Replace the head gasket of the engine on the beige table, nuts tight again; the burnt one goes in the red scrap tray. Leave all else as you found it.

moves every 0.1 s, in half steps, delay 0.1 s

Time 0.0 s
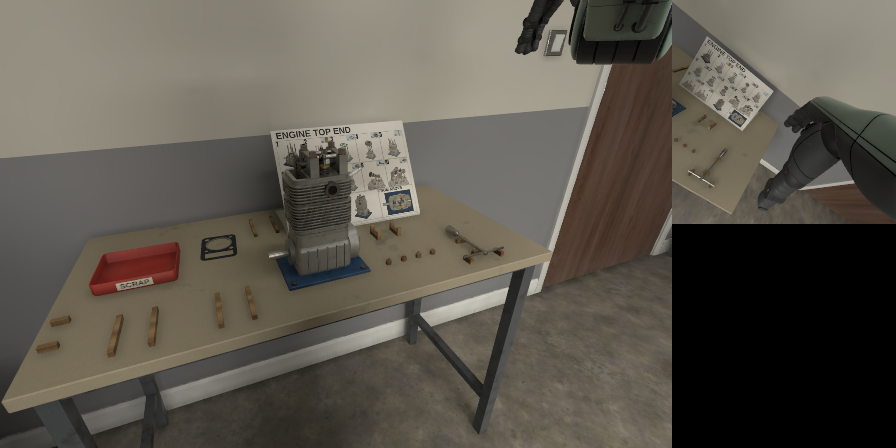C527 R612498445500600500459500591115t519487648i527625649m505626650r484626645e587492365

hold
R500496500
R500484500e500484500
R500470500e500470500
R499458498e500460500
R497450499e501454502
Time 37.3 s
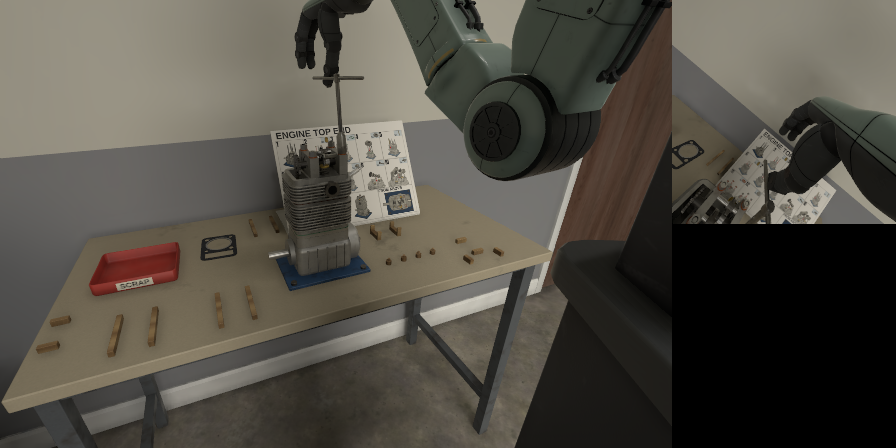C527 R491507434482594529451466580070t519512649i530600650m509601650r487549579e552519338

R532500429
R560502458t501499500
R576502489
R571500523
R556500554t500499500
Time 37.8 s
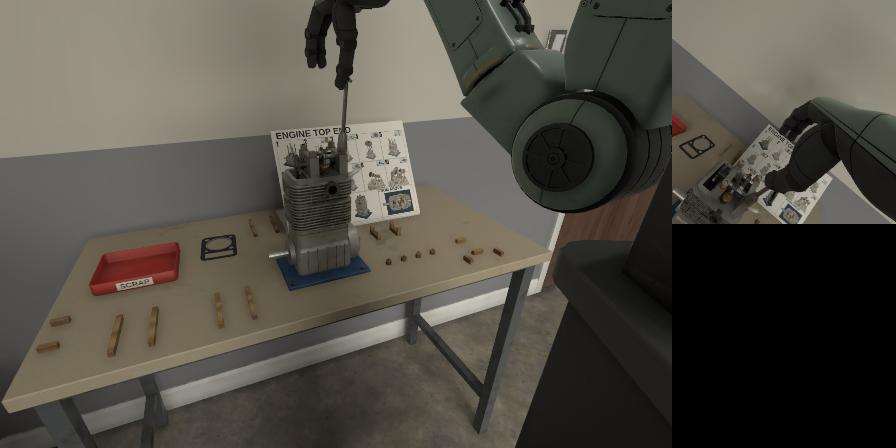C527 R501507420482594530451465580070t520512649i530600650m509601650r487549579e559521324

R521502574
R489500579
R455498561
R431498532
R423498494t499501500
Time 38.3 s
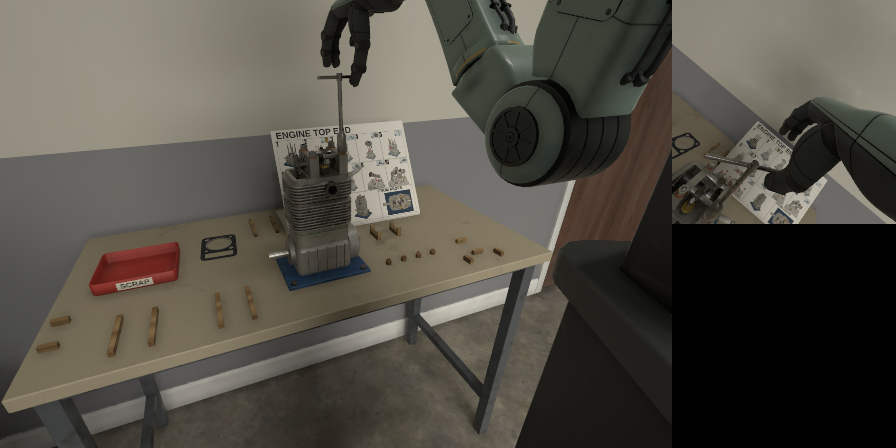C527 R503507437482594528451466580071t520510649i530600650m509601650r487549579e555519338

R432498460
R458498433
R492498421
R530500428
R558500448t501500499
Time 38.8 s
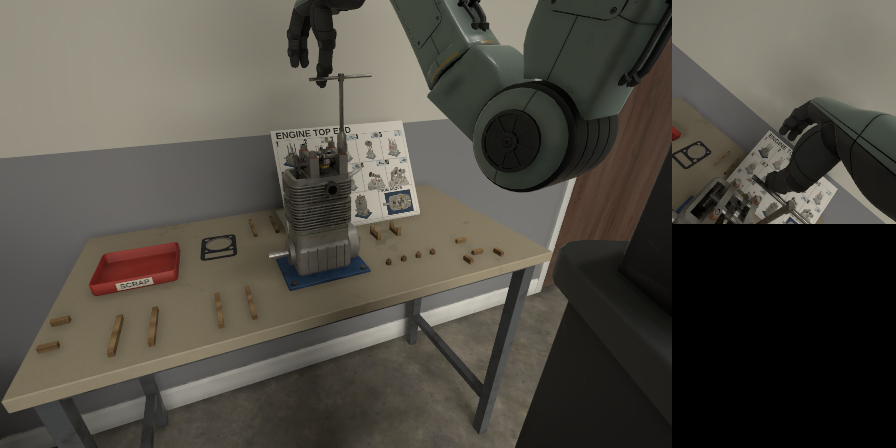C527 R490506426482594529451466580070t519512649i530600650m509601650r487549579e553520333

R574500485
R574500520
R554502555
R527502576
R492500576
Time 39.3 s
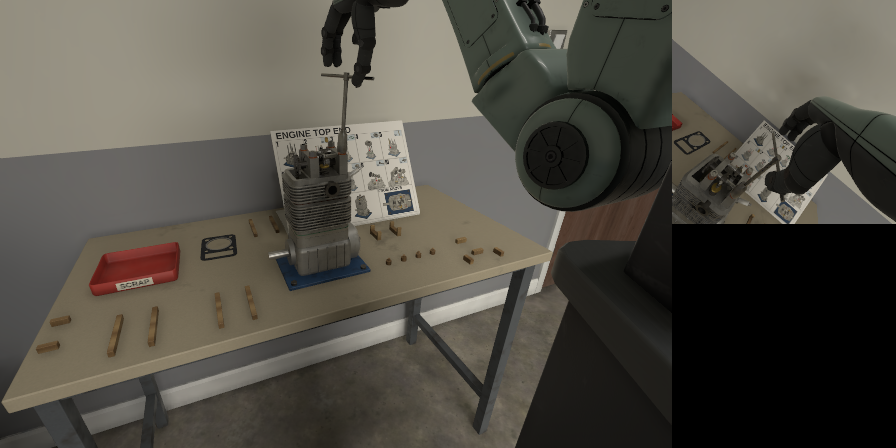C527 R507506425481594529451465580070t520512648i530600650m509601650r487549579e559521327

R458498564t499500501
R434498533
R423498499
R431498462
R452498436t500501500
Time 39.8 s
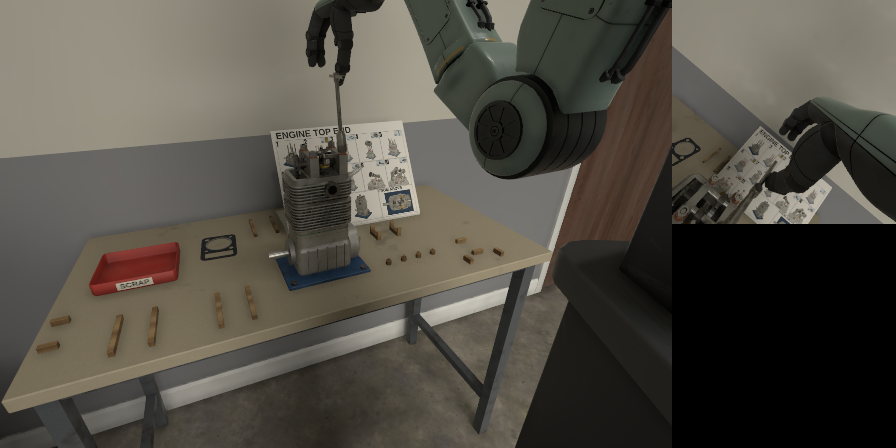C527 R495507437482594529451466580071t519511649i530600650m509601650r487549579e552518340

R491498423t500501500
R524500426
R555500450
R575500478t501500500
R573502516
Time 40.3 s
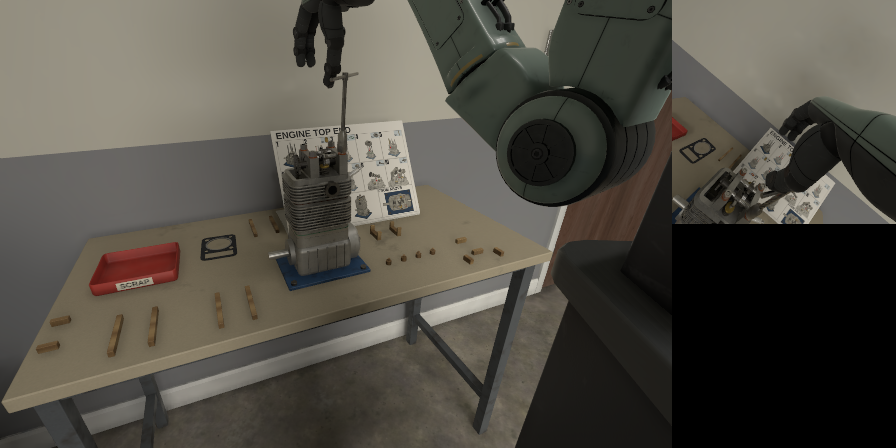C527 R493506421482594530451465580069t519512649i530600650m509601650r487549579e557521327

R561502550
R529500572t500499500
R496500580
R461500565
R436498539
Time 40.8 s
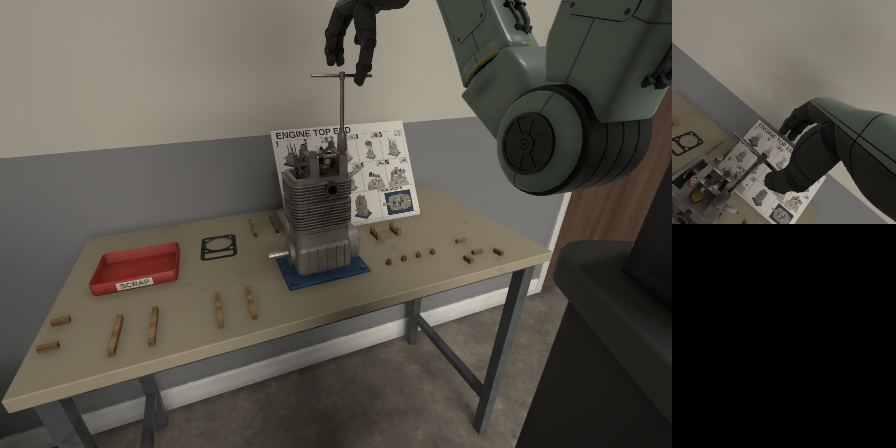C527 R507506433482594529451466580070t520511649i530600650m509601650r487549579e557520334

R424496501t499500500
R426498467t499501499
R451498438
R482498425
R506500439
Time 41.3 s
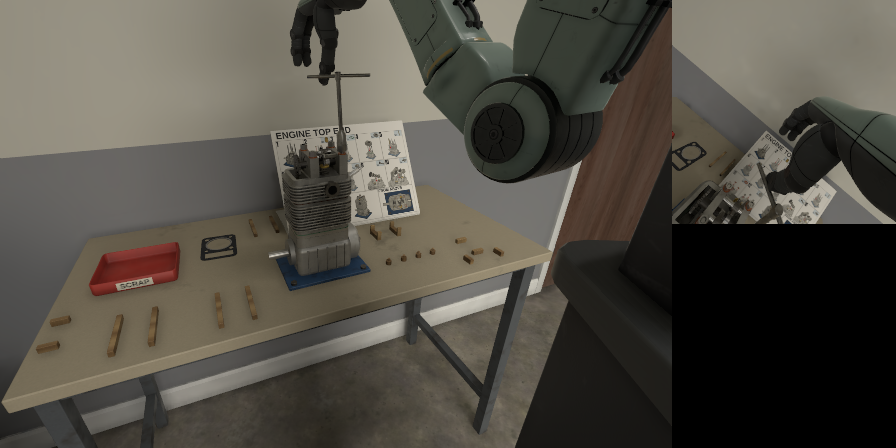C527 R490506431482594529451466580069t519512648i530600650m509601650r487549579e551519337

R515500460
R512500482
Rt501499501
R498502501t501498501
hold
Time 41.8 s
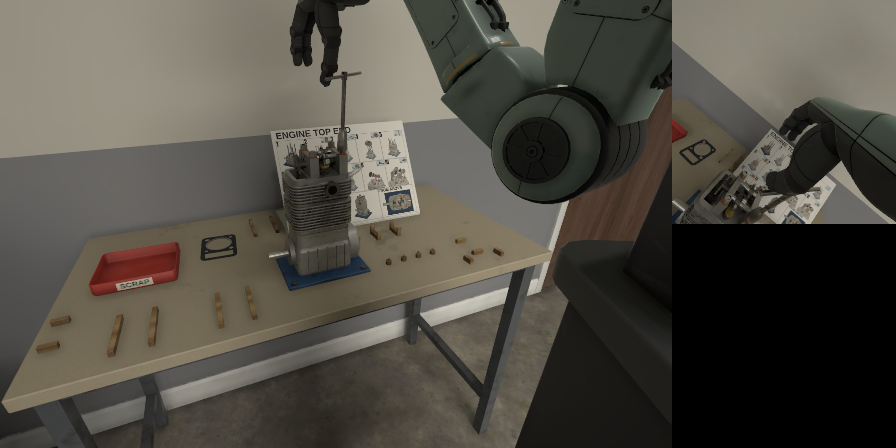C527 R492506421482594529451465580069t519512648i530600650m509601650r487549579e555520329

R502496499t500502500i500499500m500498500
R504480500t500506500i500495500m500495500
R509468500497500503500t500510500i500492500m500491500
R529476502492502517500t500511500i500490500m500489500
R552492504486502528500t500510500i500489500m500489500
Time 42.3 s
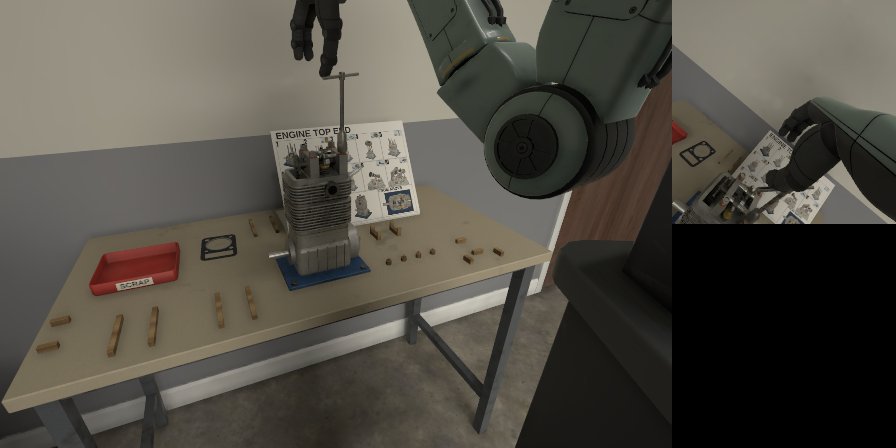C527 R492502421481594529451466580060t520516649i530596650m508596650r487549579e554520332

R564500501482504534500t500510500i500489500m500489500
R565504500482504534500t500509500i500489500m500489500
R565510500482504534500t500510500i500494500m500494500
R562512501483504536500t500504500i500494500m500494500
R560514502481504537500t500504500
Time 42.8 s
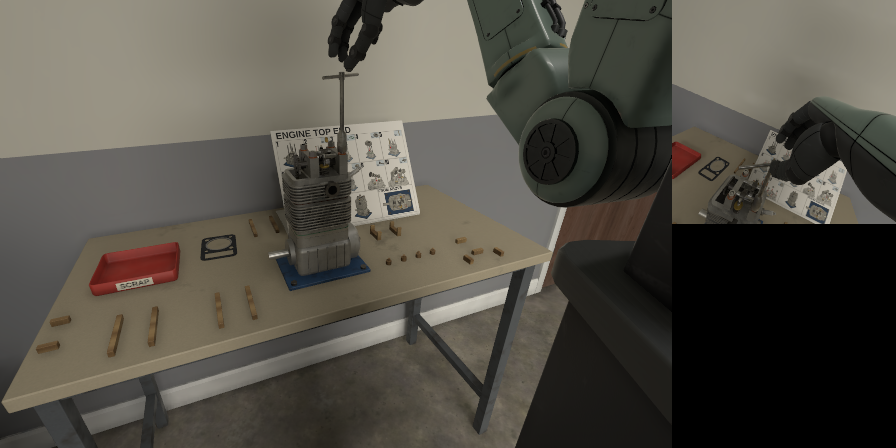C527 R506501421456588517463466586031t520530649i530581650m508580650r487549579e561521325

R564516501481502537500t500502499i500497499m500498499
R560522502479504542500t500500499m500499500
R540540502471506554500t500501500m500501500
R520556502467506565500t500501500m499500500
R510566502465506570500
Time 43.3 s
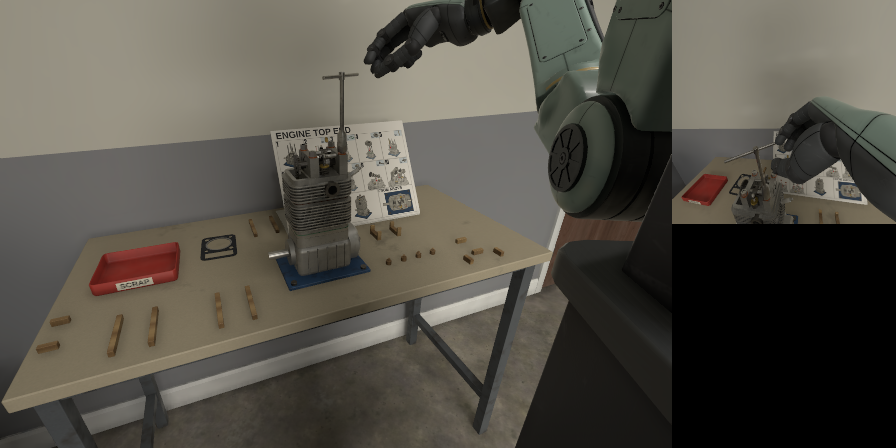C527 R522507421421562501481474595022t520535648i530576649m508576650r487549579e563521317

R503566501464506568500m500499500
R494560501468506562500
R484550498475506548500
R468532497486504528500
R453514497494502511500
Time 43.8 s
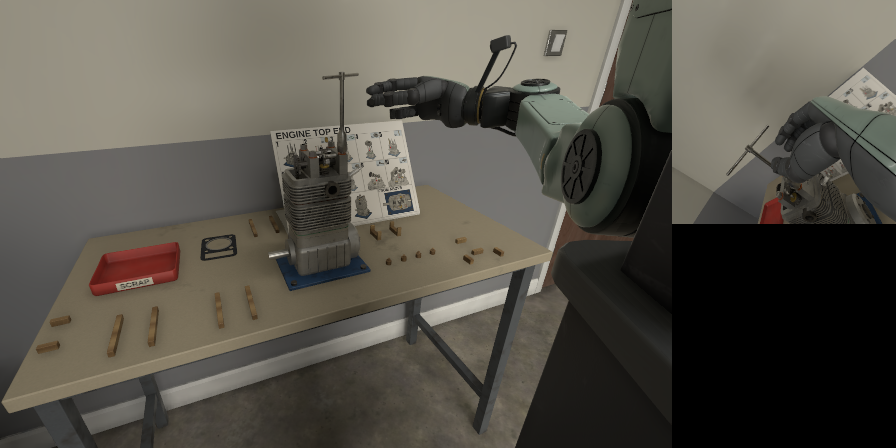C527 R521521421400505495495497600021t520536648i530576649m508576650r487549579e561521309

R446506497
R448504496
R460504498
R471502499
R487500499
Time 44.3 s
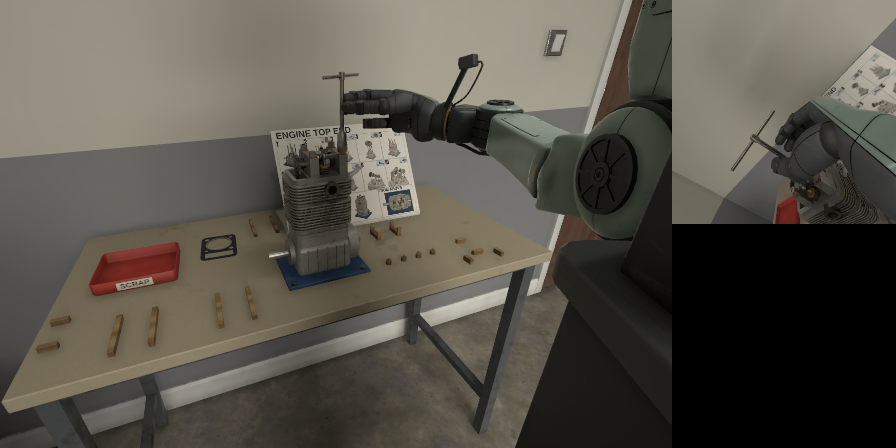C527 R508523420400499496496500600021t520536648i530576649m508575650r487549579e562521307

hold
hold
Ri500501501m500499500
Rt499503501i500498501m500496500
Rt499504500i500496500m500495500
Rt500505500i500494500m500495500
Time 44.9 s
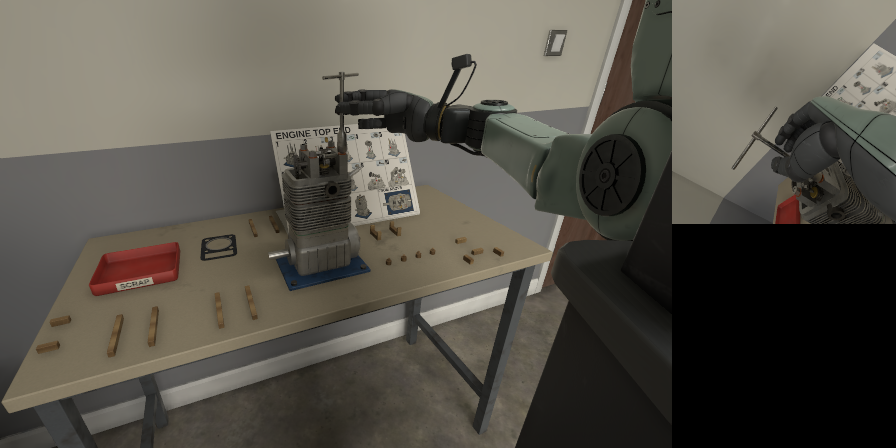C527 R506523420400500496496500600018t519537649i530575650m508573650r487549579e562521306

Rt500506500i500494500m500495500
Ri500495500m500495500
Rt500505500i500494500m500494500
Rt500501500i500494500m500499500
Ri500494499m500500499
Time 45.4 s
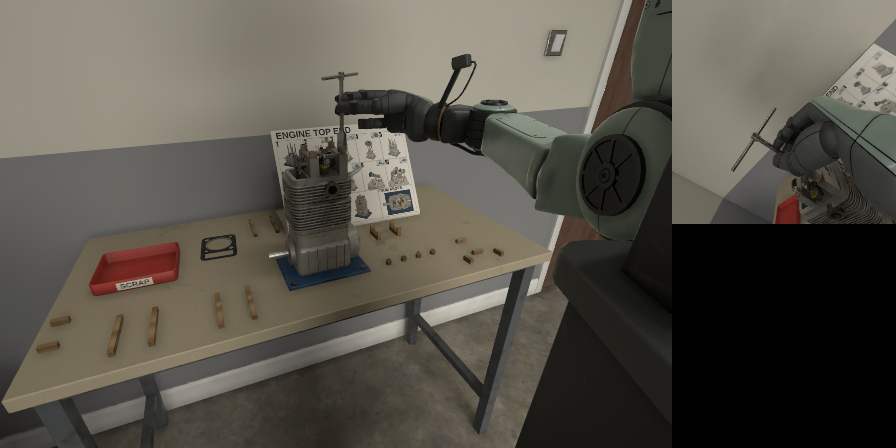C527 R506523420400500496496500600005t519543649i531567651m508567651r487549579e562521306

Rt500506498i500498499m500497498
Rt501511497i499499498m500495498r500500497
Rt501510497i499499499
Ri499497499r500500496
Rm499495498r500500497
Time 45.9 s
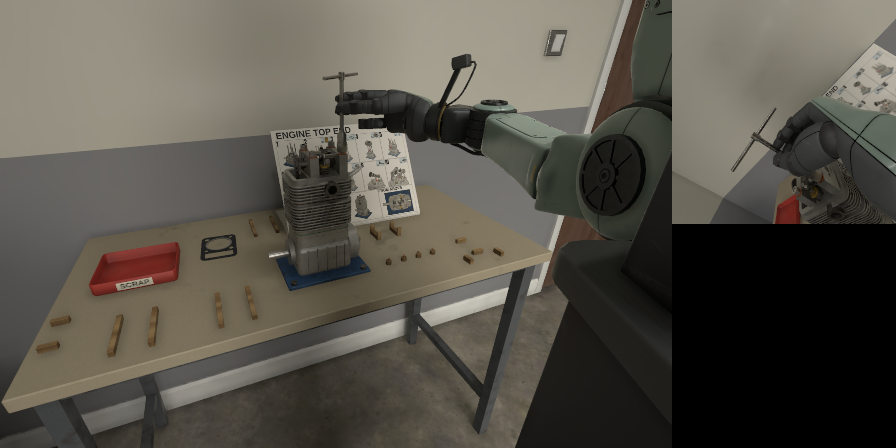C527 R506523420400500496496500600004t520544649i531567650m509567650r487549577e562521306

Rr500500497
Rr500500497
Rr500501497
hold
Rr500501498
Rr500501498
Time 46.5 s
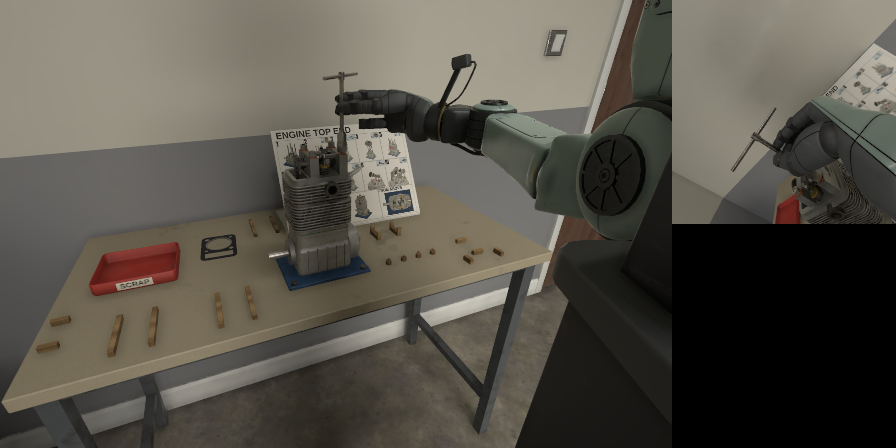C527 R506523420400500496496500600004t520544649i531566650m508567650r487550571e562521306

R500496500t501513496i499494498m499493497
R500492500t502517495i498492497m499491496r500501498
R502486499
R502482499
R498478501500498500500
R493478503497494499500
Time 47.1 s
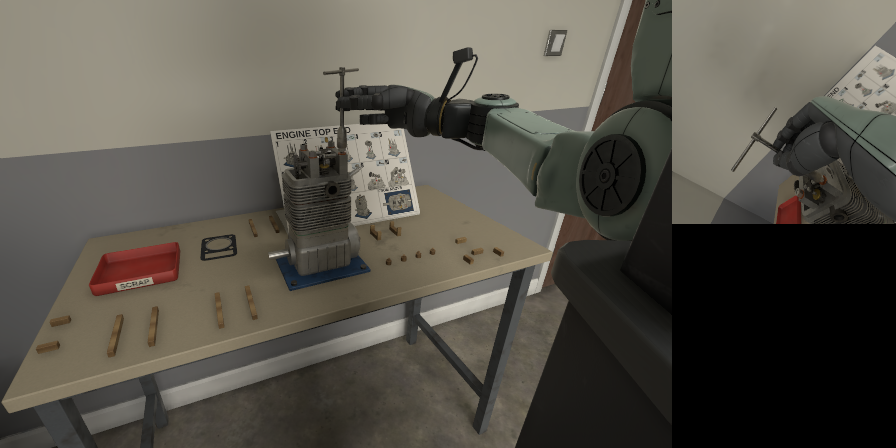C527 R506521420400500496496500600003t519544649i530566650m508566650r487551568e562521306

R479484516492482497500
R461490530489466494500r500501499
R451498539485458491500
R450502539482456488500
R451504537482458488500
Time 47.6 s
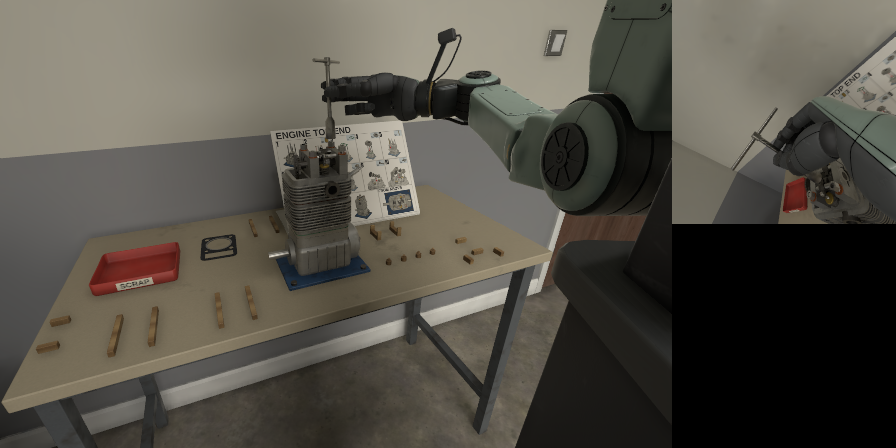C527 R498517425404503473474509596003t519544649i530566650m508566650r487552568e563521324

R452504534484460488500
R453504532484460489500
R456502530484462489500
R460502528487468490500
R461502526490470491500
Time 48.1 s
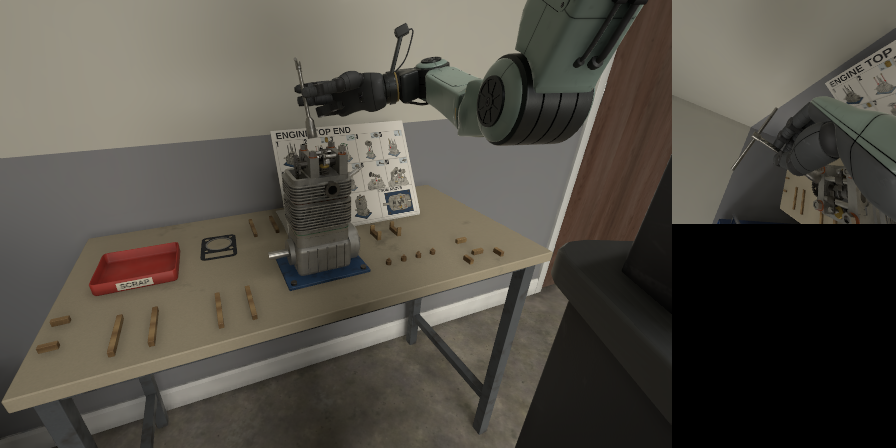C527 R486519432422503438441527576003t519544649i530566650m508566650r487552567e558513359

R463502520490472491500
R469504518492476492500
R475508513493480494500
R488510507496490495500
R498510501
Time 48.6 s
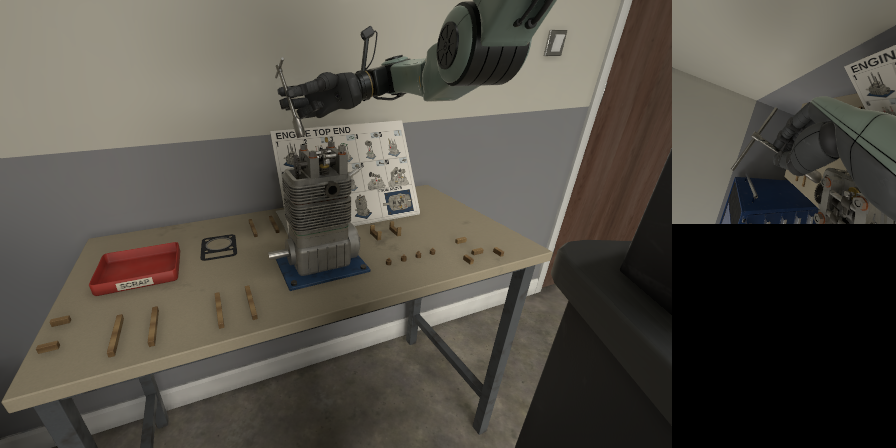C527 R477520437440500420425538555003t519544649i530566650m508566650r487552567e551498382

R502506499502500499500
hold
R500498500
hold
hold
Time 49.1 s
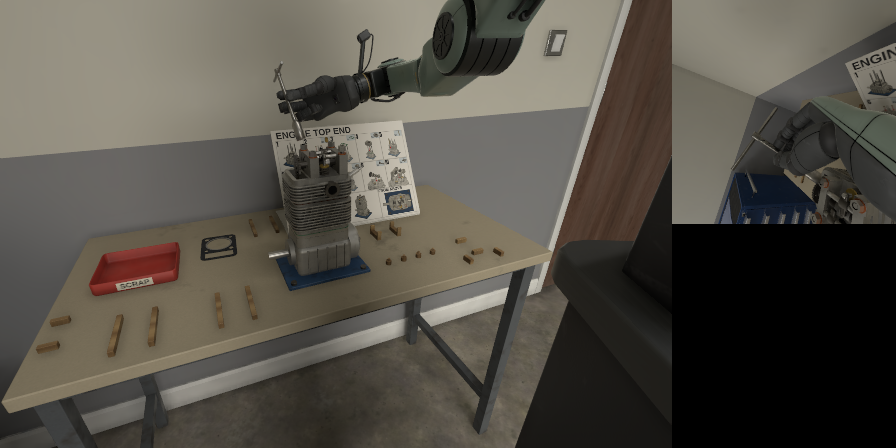C527 R477521437442500419425538554003t519544649i530566650m508566650r487552567e550496384

hold
hold
hold
hold
R502504499502500499500
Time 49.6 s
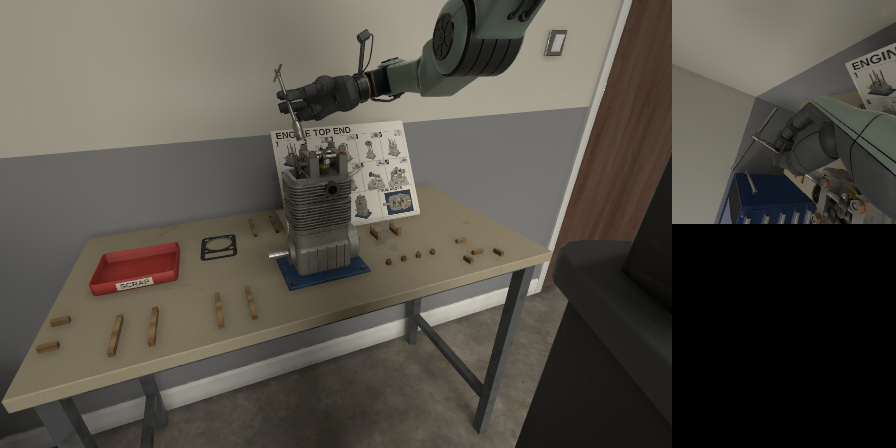C527 R477521437442500419425538554003t519544649i530566650m508566650r487552567e550496384

R504506498
R504508498502500499500t501516494i499493497
R504510498
R503506497
R505500496
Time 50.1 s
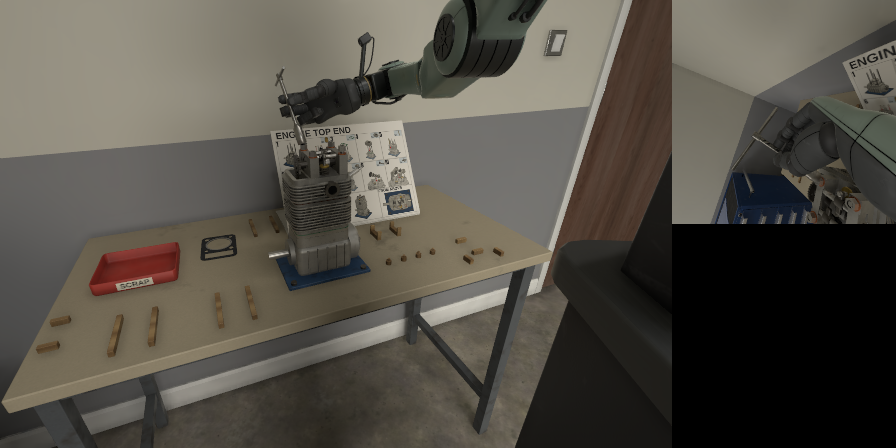C527 R478524437441502419425538555003t519544649i530566650m508566650r487552567e551497383

R508500494
R508500494500498500500
R504500494496492502500
R500502496495484504500
R498502496495480504500m499490495
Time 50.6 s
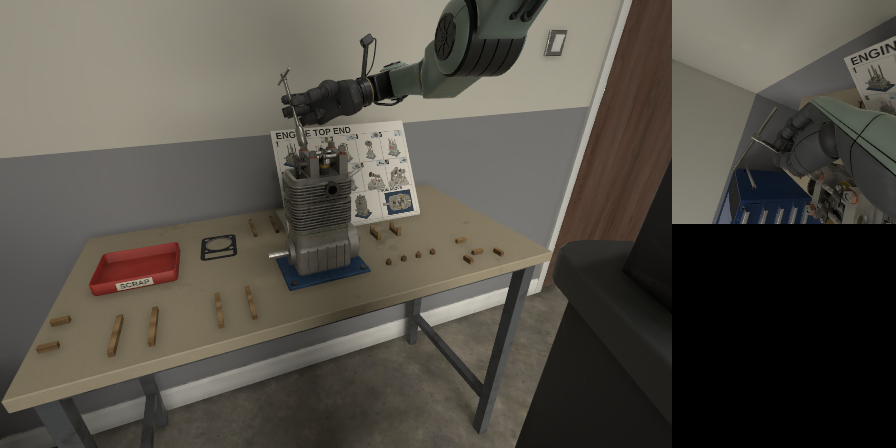C527 R479524435444501417424538552003t519544649i530566650m508566650r487552567e551496384

R499500498495484502500e486444548
hold
R504500498502502499500
R505498498505510498500
R507498497505514498500
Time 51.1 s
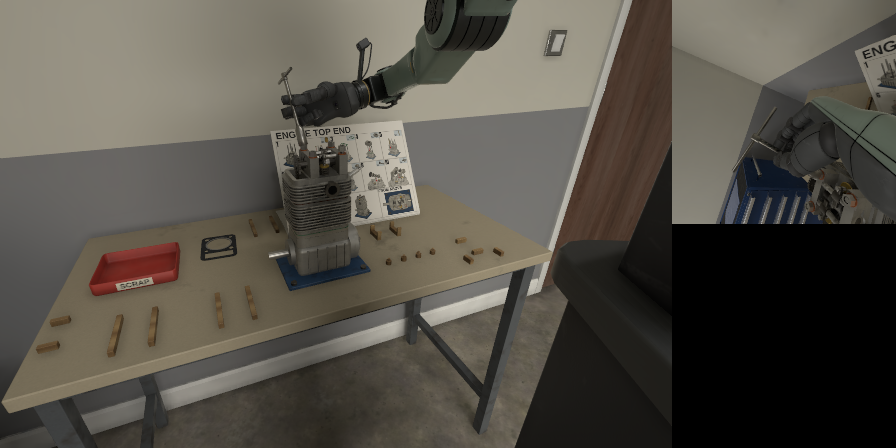C527 R479523435451498413419537545002t519544649i530565649m507566650r487552567e549488392

R507498497505516498500
R506498499505516498500
R506498499506516499500
R505498498506518499500
R507498497505518498500
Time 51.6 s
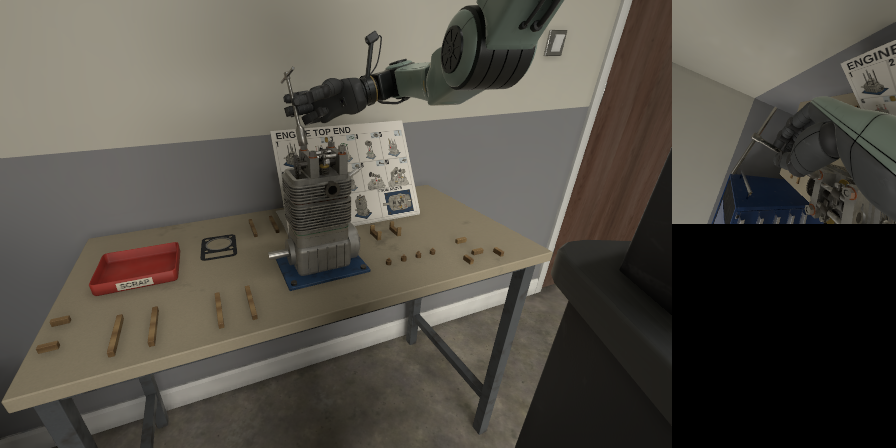C527 R480523435440504420426536557002t518544648i530565649m508567650r487552567e553500379

R508498499504514500500
R507498497506508504500
R505500498505502507500t502515495i499494498m500488494
R503500497501492508500
R501500497501482508500
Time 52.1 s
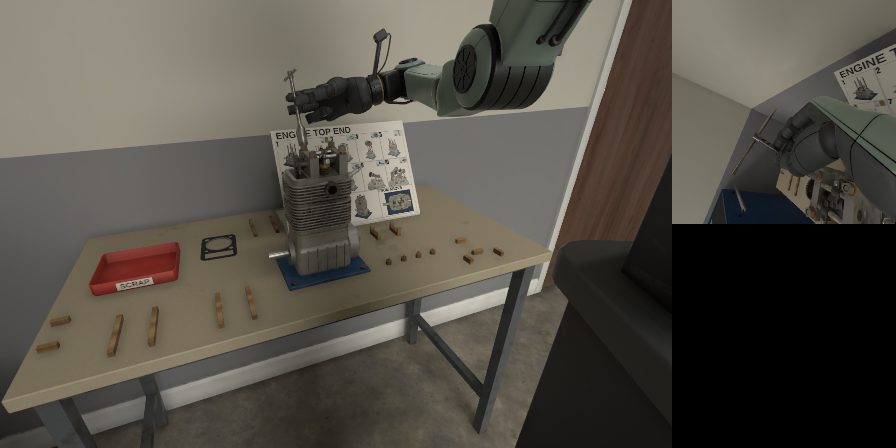C527 R482523434432506427431530566002t519545648i531565650m508567650r487552567e555506371

R499500498501480508500
R497500499500480509500
R498500496500478509500
R498498496501478508500
R500498496503482507500
